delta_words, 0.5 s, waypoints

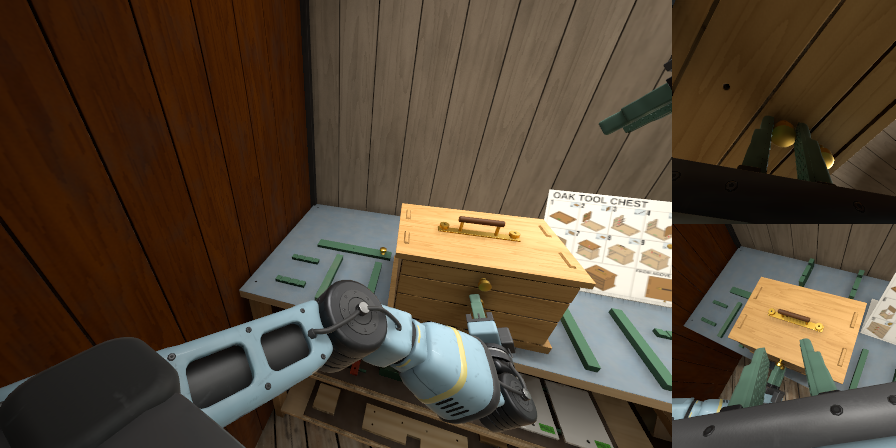R 401 66 387, -21 72 66, 95 0 30, 34. L 320 464 420, 25 -1 97, -40 -91 10, 23. Base. Head 30 31. Camera 599, 0 51 86, 100 0 0

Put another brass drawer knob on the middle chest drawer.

R right 1 L right 0 tipaway 0 open 19 B500500500 E499500
